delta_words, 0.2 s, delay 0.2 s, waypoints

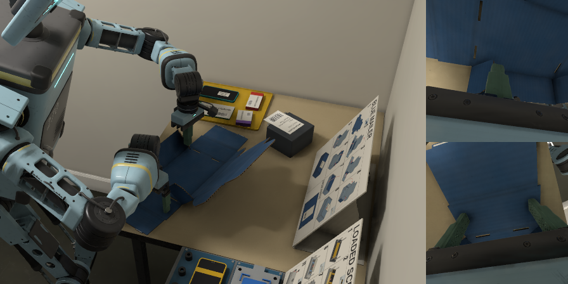R -189 1116 1083, 0 100 0, -81 0 59, 105. L -86 1055 1288, -4 100 -8, -58 -9 -81, 0. Base. Camera 1131, 0 64 77, 100 0 0

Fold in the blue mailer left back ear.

R down 13 ccw 1 open 1 L right 94 up 47 away 7 tipnear 4 tipright 2 B500500501
